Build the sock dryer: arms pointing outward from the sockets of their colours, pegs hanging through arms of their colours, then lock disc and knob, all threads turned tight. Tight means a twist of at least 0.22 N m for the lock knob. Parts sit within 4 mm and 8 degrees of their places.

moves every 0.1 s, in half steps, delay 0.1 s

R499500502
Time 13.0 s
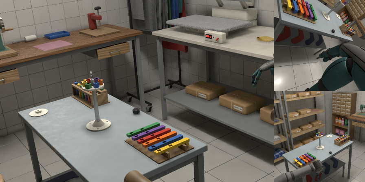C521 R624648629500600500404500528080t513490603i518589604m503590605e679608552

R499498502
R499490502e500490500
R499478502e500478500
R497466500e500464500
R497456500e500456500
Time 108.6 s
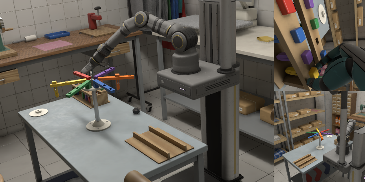C521 R407673773472587541417500444009t513524604i513555605m505536559e501588745

R500408497t500507499i500494499m500500497
R500382497t500505499i500496499
R499366492501498498500t500501500i500499500m500500497
R499366480501494498500t499500500m500501499
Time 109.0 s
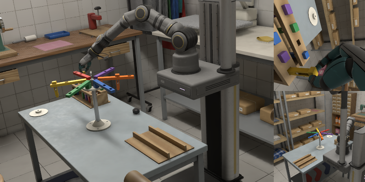C521 R407657773472587541417500444004t513527604i513552604m505536555e502580741

R498378451498486499500t500502500i501498500
R501394423498480499500i500498500m500501501
R500412397498474499500
R500424382498470499500t500504499i500496499
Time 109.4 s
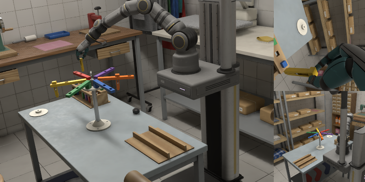C521 R407636764469587538422500437005t513527604i513553605m505537555e506568733

R499434377498466499500t500502499i500497499
R499436377498466499500m500500501
R499438377498466499500
R499438377498466499500
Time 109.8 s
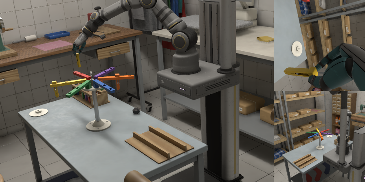C521 R406624742462587531436500423005t513527604i513553605m505537555e510561726

R500440375497466497500
R499442374497466497500
R499446371498466499500
R497450370498464499500
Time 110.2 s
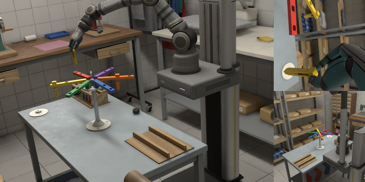C521 R406613720458588522454500411005t513527604i513553605m505537556e512557720

R499458368498464499500
R499464368498464499500
R498476365500466497500
R500484364500466497500
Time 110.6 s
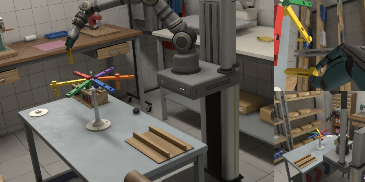C521 R406606696455588512474500404005t513527604i513553605m505537556e510557715

R498492363500466497500
R498498363498466499500
R497516370498468499500
R498532381498472499500
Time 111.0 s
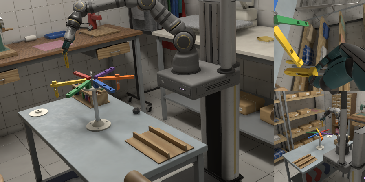C521 R406604672455589503494500400005t513527604i513553605m505537556e504560709

R499550414498480499500
R500552449500488500500
R500540479499494502500
hold
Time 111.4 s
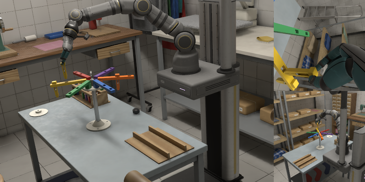C521 R406613657455589497506500400005t513527604i513553605m505537556e498566704

hold
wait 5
R500500503
hold
hold
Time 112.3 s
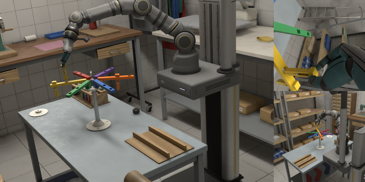C521 R406614657455589496507499400005t513527604i513553605m505537556e498566705

hold
R498502496
R497504492
R497508492
R500510494
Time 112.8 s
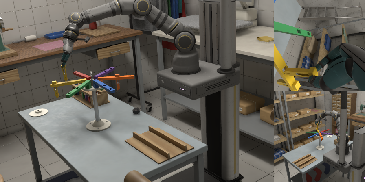C521 R406615657455589496507499400005t513527604i513553605m505537556e498567704

R501514498
R502514501
hold
R500506500498500499500
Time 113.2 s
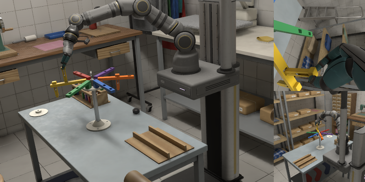C521 R406617656455589496507499400005t513527604i513553605m505537556e497567704

hold
hold
hold
R502518501499500502500
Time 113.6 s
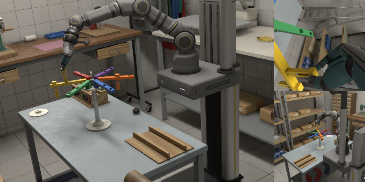C521 R406618656455589496506499400005t513527604i513553605m505537556e497567705

R502538504497500500500e499502504
R503558505494500500500e495506509
R503564505493500499500
R503558505
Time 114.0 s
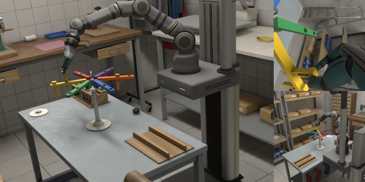C521 R406623656455589494507497400005t513527604i513553605m505537556e497568705

R502548504494500500500i501497499
R500528503
hold
hold
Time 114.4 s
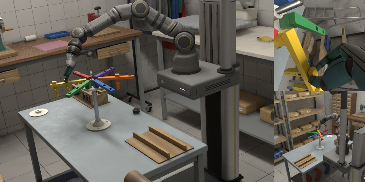C521 R406632657455589491507494400005t513527604i513552604m505537556e495570708

hold
R500500500t500501500i500498500
R500498500t501500500i500499500
Rt500499500i500501500
R500492500t500498500i500502500
R500472503t500498500i500502500
R502448513500504497500t500498500i500502500
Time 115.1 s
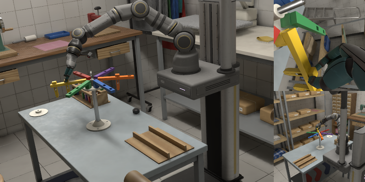C521 R407632657455589491507493400007t512525604i514554605m505537556e495570708

R506432545501514493500t500497500i500502500m500500502
R510434583502526489500t500497500i499503500
R513452618502538483500t500497501
R514476635502544480500i499502501m500500502
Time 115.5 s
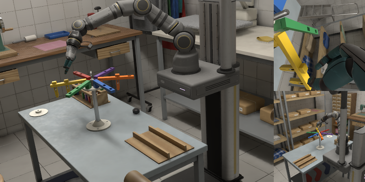C521 R407622663457590495499494400011t512523604i513556605m505537557e500565709

R516500639499546477500
R516516639499546477500m500500502
R516536636496548478500m500500502
R514552632496548478500
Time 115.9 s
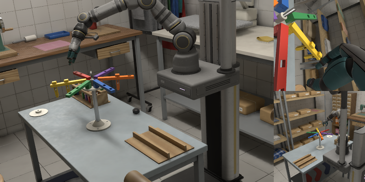C521 R411620688469595504472495404015t512521605i512559606m505537559e506560714

R513572621493548478500m500500502
R512586614492548479500
R512600601490548481500
R509608593490546481500m500500501
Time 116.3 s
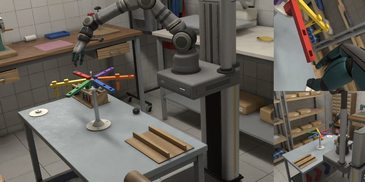C521 R414634712486599507442497419015t512521605i512559606m505537561e505562721

R510616586490544484500
R508620579489540485500
R507622565491532489500
R506620548492524491500
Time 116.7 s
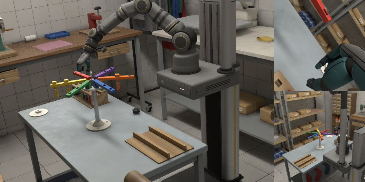C521 R416652726496600503424499435014t512521605i512559606m505537562e502568726

R503602527495514496500
R501578511498508499500
R499544502
hold
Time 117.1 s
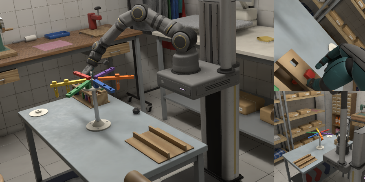C521 R416672732500600499417500444014t512521605i512559606m505537562e497579732

hold
hold
Rt500504500i500498500
Rt500506500
hold
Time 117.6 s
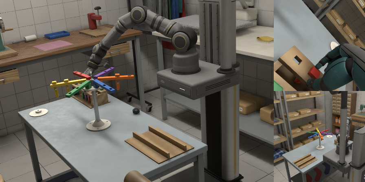C521 R416673732500600500417500444014t512521605i512559606m505537562e497579732

Rt500506500
R501500498t500506500
Rt500505500
Rt501502499i501495499
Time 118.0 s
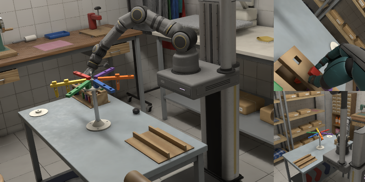C521 R416673732500600500417500444007t512528605i512558606m505537562e497579732

Rt501506498i501491498m500500499
R498496499t501508497i501490498m500500497
R498474499t501509497i501491498
R500446500t501511496i501490497m500500497
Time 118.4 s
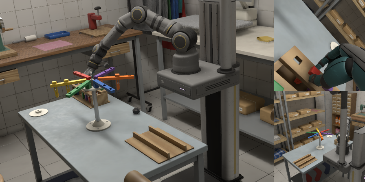C521 R417673732500600500417500444003t512529604i513554605m505537561e497579732

R500410500m500500497
R498386499
R498372493t501510497i502490497m500500497
R496368483
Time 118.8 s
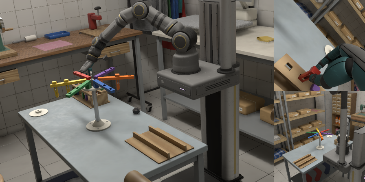C521 R416660732500600500417500444003t512530604i513554605m505537557e500572729

R495374463498500499500
R491380441m500500498
R488390423497500497500
R484396412497500497500
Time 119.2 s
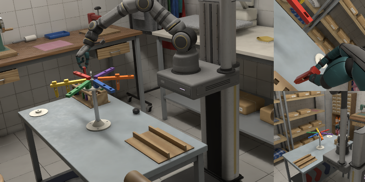C521 R416638727500600499417500444003t512530604i513554605m505537555e505563723

R486402407495500496500m500501499
R485406405
R485416402497500497500
R484432403496500499500
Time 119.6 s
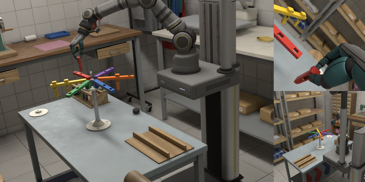C521 R413620711502600498417500444003t512530604i513554605m505538553e508558715

R488472423
R491508450
R497524476498500499500
hold
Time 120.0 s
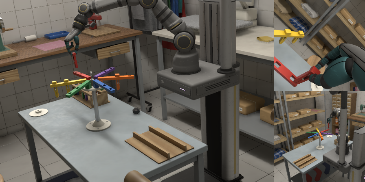C521 R411613697503600496417500444003t512530604i513554605m505538553e508558710

hold
hold
R496504499
R493506499499500502500
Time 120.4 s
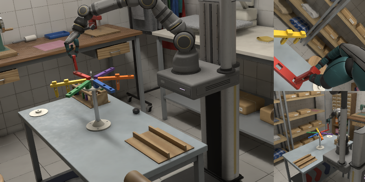C521 R411615696503600495417500444003t512530604i513554605m505538553e507558710

R494510498
R497512500
R500514500
R500514500
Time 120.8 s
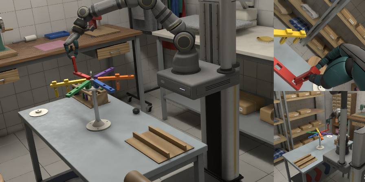C521 R410617695503600495417499444003t512530604i513554605m505538553e506559710

R500510500
R500506500
hold
hold
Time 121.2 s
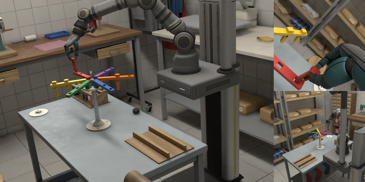C521 R410618695503600495417499444003t512530604i513554605m505538553e506559710

hold
R501518498499500502500
R504538498499500504500
R507558498498500506500
R507562498498502506500
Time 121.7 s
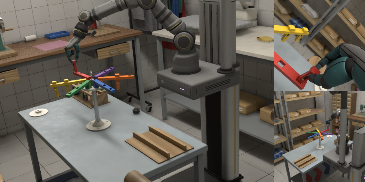C521 R411622695501600494417498444003t512530604i513554605m505538553e506559710

R506558500496502505500
R504548501
R503530500
hold
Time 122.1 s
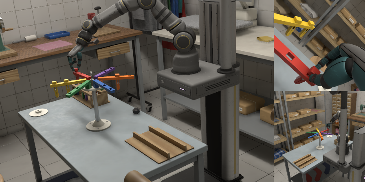C521 R412632695499600492417495445003t512530604i513554605m505538553e506559712

hold
hold
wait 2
R500498500t501505499i501495499
Rt501500500i500499500
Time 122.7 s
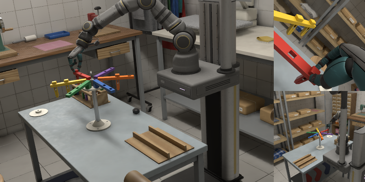C521 R412633695499600492417495445003t512530604i513554605m505538553e506560713

R500496500t500499500i500501500
R500492500t500499500i500502500
R500472503t500498500i500502500
R501456511t500497500i500503500
